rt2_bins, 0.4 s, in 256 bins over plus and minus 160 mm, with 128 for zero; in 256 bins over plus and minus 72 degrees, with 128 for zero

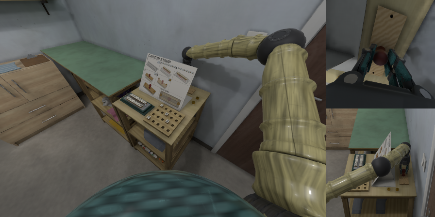R 923 -249 60, 0 0 -100, 74 -68 0, 33. Head -5 46. Camera 131 -7 566, 70 -6 -71, -8 -100 0

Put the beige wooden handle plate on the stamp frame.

0 128 128 157 128 128 128 209 128 128
